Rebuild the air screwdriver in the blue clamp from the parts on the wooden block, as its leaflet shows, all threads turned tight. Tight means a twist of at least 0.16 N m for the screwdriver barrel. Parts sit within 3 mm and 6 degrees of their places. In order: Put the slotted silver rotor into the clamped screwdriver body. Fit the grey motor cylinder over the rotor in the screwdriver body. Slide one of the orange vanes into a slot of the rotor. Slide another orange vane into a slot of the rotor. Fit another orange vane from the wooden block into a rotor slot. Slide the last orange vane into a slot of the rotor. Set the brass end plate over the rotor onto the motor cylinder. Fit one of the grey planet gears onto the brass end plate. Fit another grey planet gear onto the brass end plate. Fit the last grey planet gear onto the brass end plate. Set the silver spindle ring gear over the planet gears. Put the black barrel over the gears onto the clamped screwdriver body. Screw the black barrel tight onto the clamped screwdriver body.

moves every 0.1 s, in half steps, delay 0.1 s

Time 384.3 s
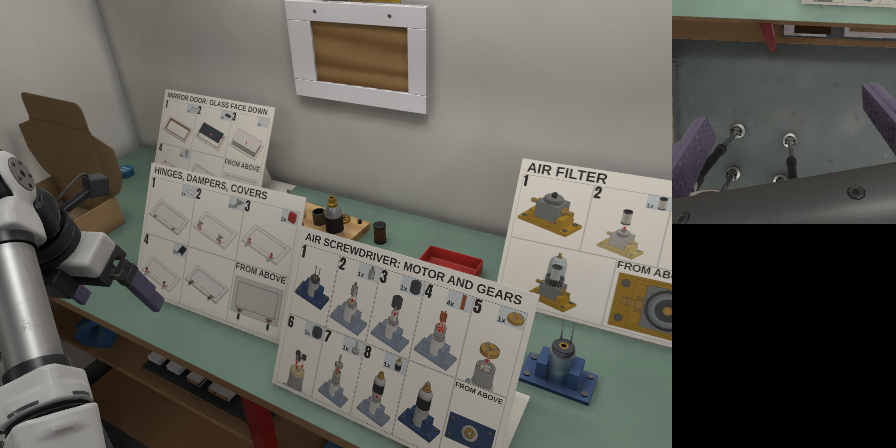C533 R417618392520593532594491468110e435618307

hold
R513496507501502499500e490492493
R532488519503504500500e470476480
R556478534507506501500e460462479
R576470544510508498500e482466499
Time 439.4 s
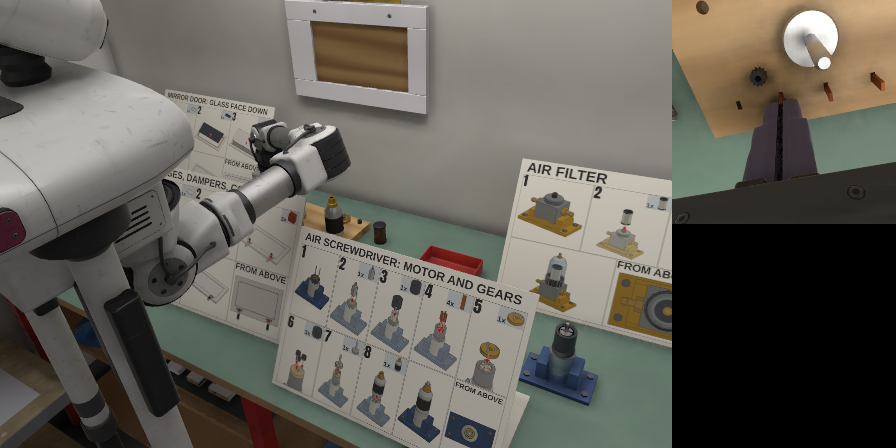C533 R447697563500600500580500440002e482616483

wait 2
R500480500500502500500
R503456497500504500500
R515432484500510500500
R530420468500518500500e531458458
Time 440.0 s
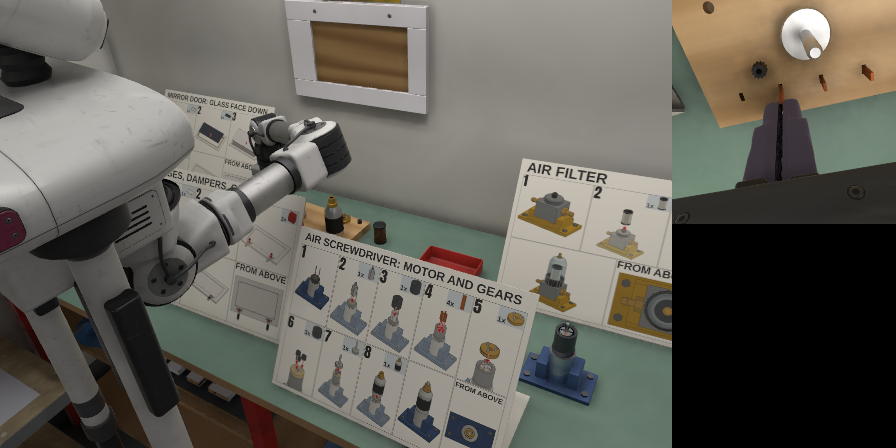C533 R447691562500600500579500438002e483613482

R544418454500522500500
R552422442500522500500
R558426439500524500500
R559426438497524500500
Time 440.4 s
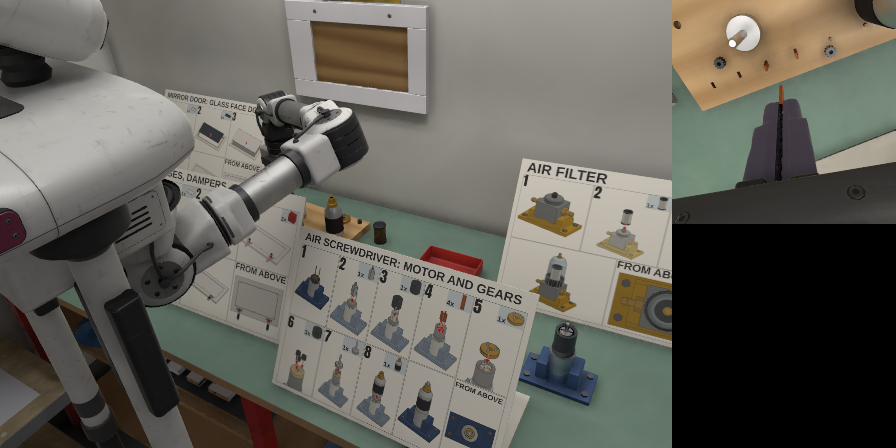C533 R457674552501600501568501427002e491603471

R560430436497524500500
R563438433499522501500
R567452426499522501500
R570466423499524501500e536502413
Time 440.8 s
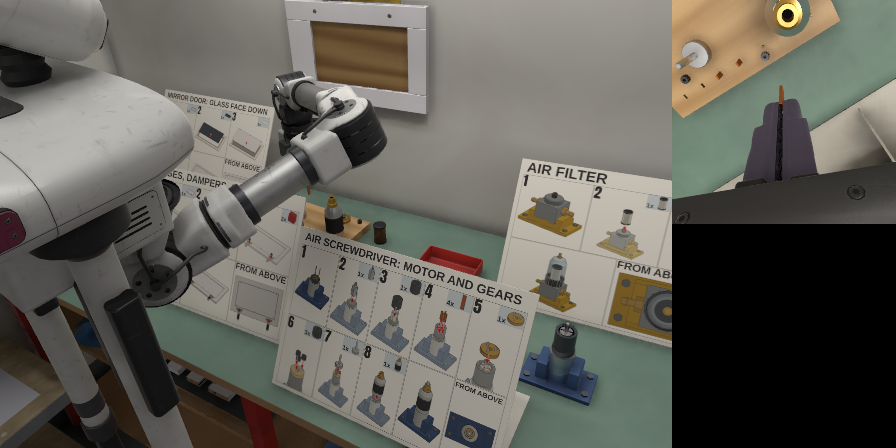C533 R470661538500600501555501416002e497594455

R574484422499524499500e536518410
R577498419500524500500
R577502419499522501500
R577502419499522501500
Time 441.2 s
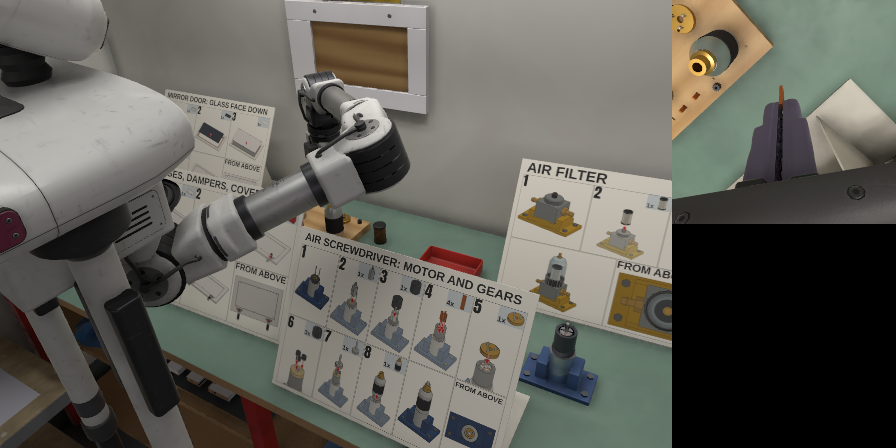C533 R486658521500600501540501408002e504594435

R576506417499524499500
R576508417499524499500
R577506419500522500500
R578506417500522500500
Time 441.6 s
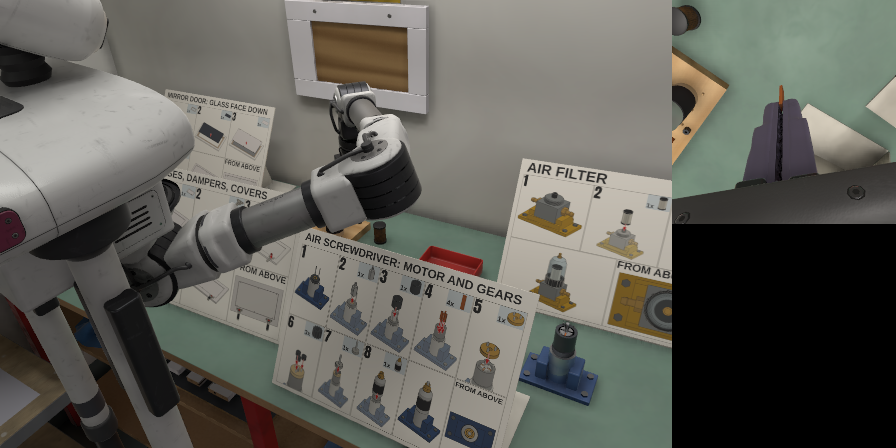C533 R502659504500600500524500403002e506594416

R578508417500524500500
R577508419499524501500
R576506420499524501500e488512434
R577506419499524499500
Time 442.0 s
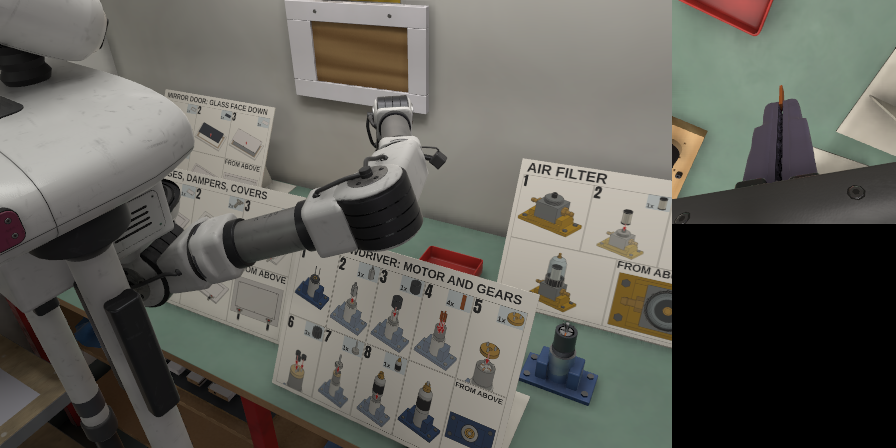C533 R518660487500600500507501400002e504595399

R577506419499522499500
R577506419499522499500
R576508417500524500500
R576508417500524500500
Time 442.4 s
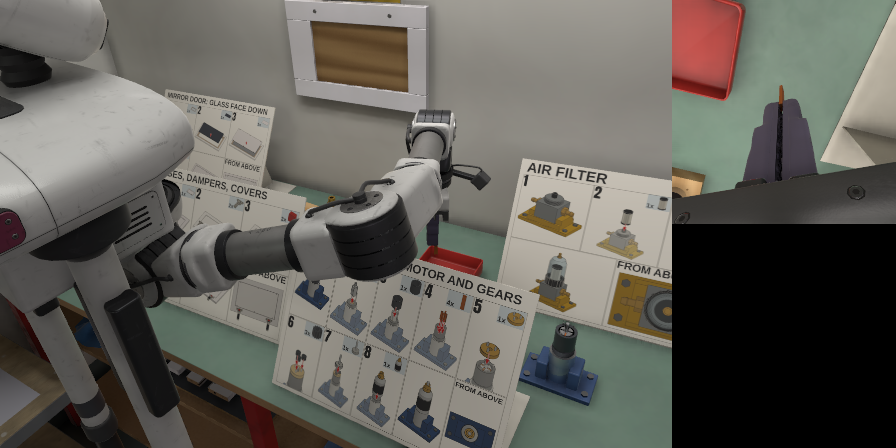C533 R534661470500600500490500400002e501596387

R577506419500524500500
R577506419499522499500
R577508419499522499500
R578508417500524500500
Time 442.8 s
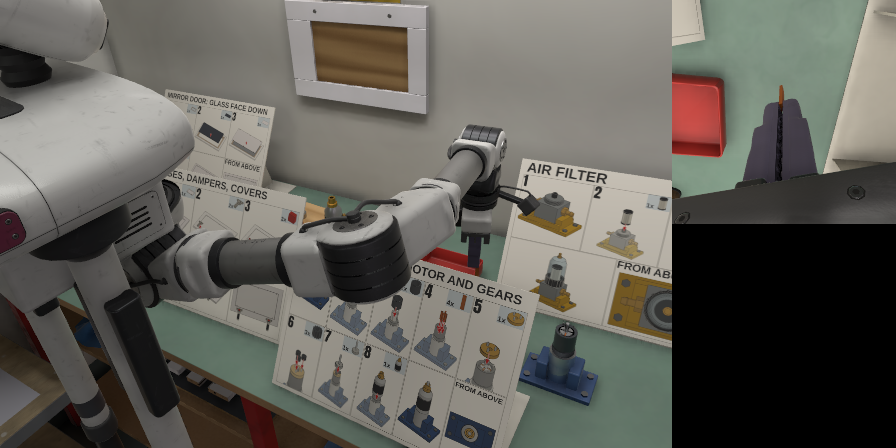C533 R550663452500600500474500404002e498598380

R577506419501524499500
R577506419499522499500
R576506420499522499500
R573508426499522499500
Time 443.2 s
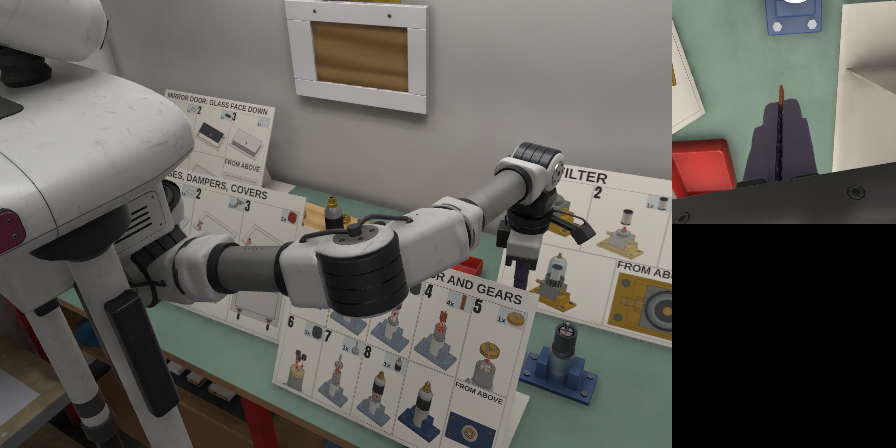C533 R566664435499600500458500409002e497601377

R556512440499516499500
R537516461499510499500
R518512481
hold
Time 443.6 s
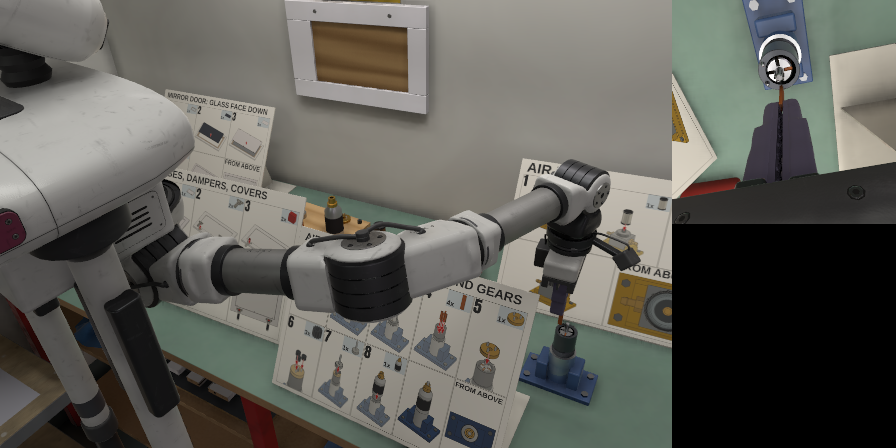C533 R577667424500600500448500414002e499604378

hold
hold
hold
R501502501
R500504503
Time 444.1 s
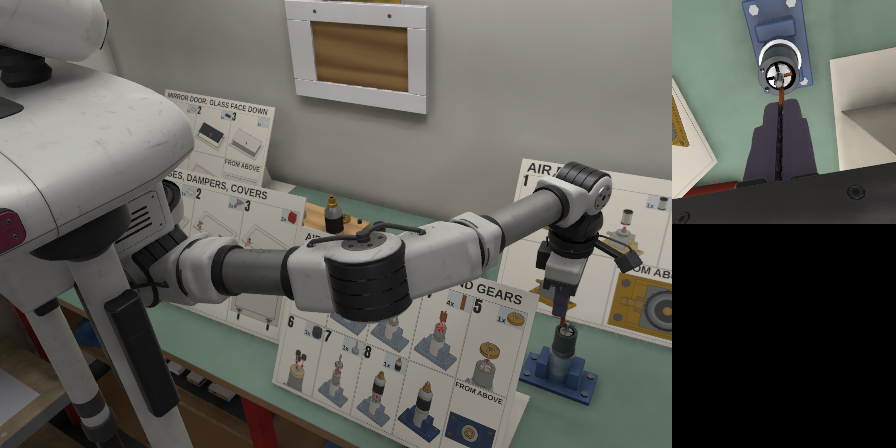C533 R577667424500600500448500414002e499605378

R499508501
R500510500
R501512499
R500512500
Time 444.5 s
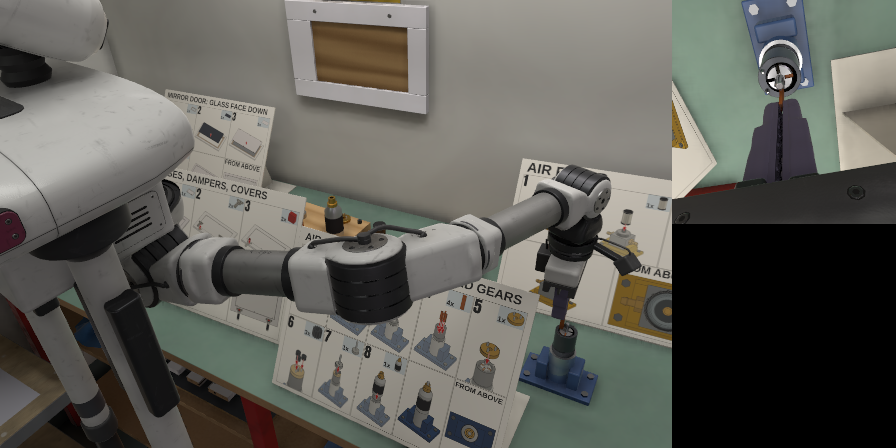C533 R577669424500600500448500414002e499605378

R500510500
R500510500
R500510500
R500512500
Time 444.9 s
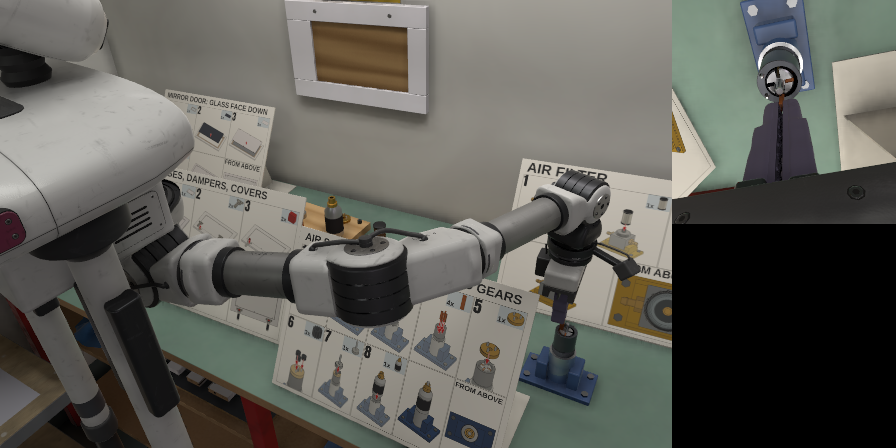C533 R577671424500600500448500414002e499606378

R500512500
R500512500
R500510500
R500508500
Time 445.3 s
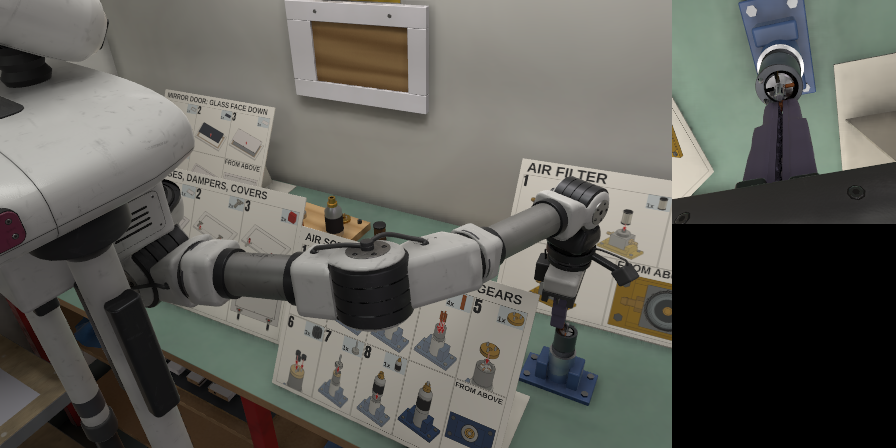C533 R577673424500600500448500414002e500608378

hold
hold
hold
R500500500500500500510
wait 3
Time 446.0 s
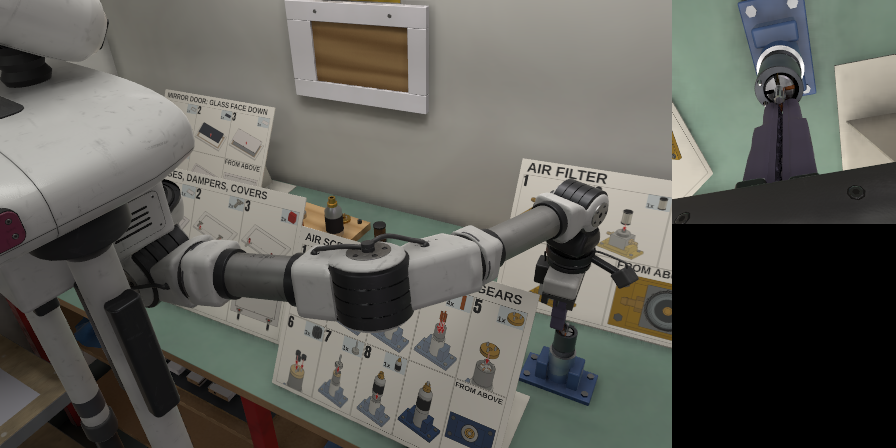C533 R577674424500600500448500414002e500608378

hold
hold
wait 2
R497474503500498500500
R492452509500494500500
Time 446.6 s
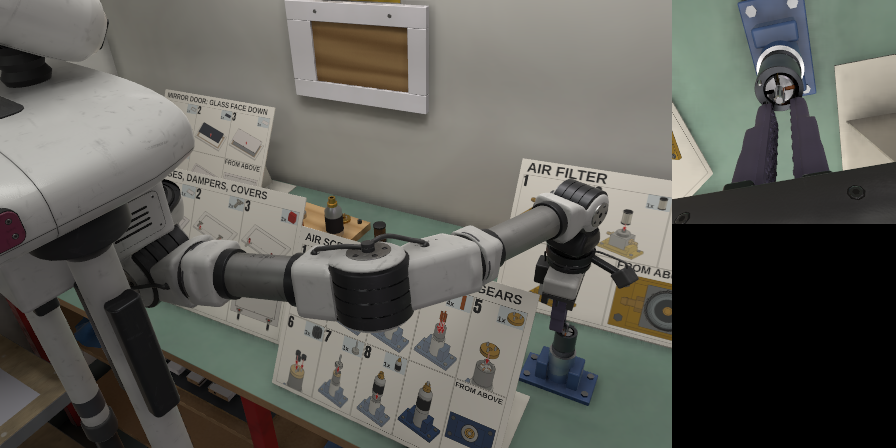C533 R577674424500600500448500414012e500608378

R468452533500486500500
R444470560501478501500
R429486578501476501500e494490492
R424494583500476500500e497492497
